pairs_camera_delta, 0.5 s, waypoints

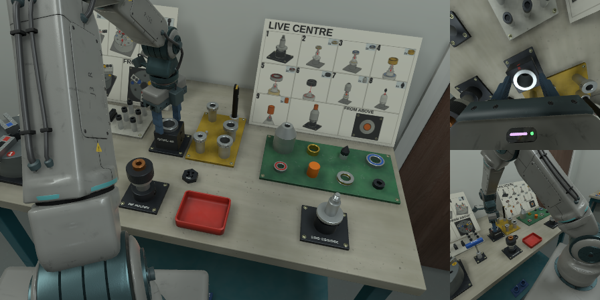R -150 -73 884, -4 73 68, 54 -55 63, 60. Base. Camera 635, 4 -73 -68

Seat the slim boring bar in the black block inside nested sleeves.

position x=+33 y=-8 z=-21 rotation rx=-0.3 ry=+5.1 rz=+4.7 grip=-4 | base forward=+0 left=+0 turn_left=+0.0
